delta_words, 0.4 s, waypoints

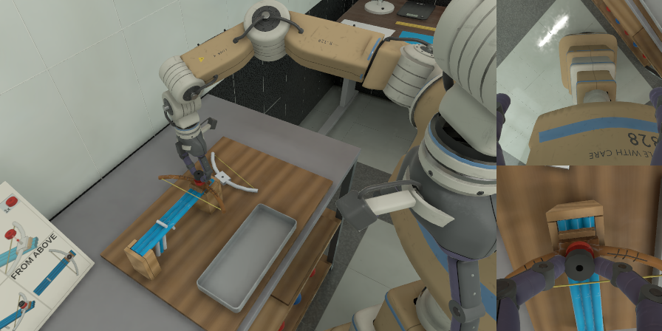R -169 693 661, 1 100 0, 73 -1 -68, 21, tips 0 -19 145, 0 19 145. L 139 332 175, 0 100 0, -27 0 96, 126, tips 0 75 146, 0 -74 147. Base. Camera 848, -4 71 70, 100 5 0

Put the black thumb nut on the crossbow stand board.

R left 1 near 1 ccw 49 close 15t500520491i500471486 L right 0 tipaway 0 B500500500
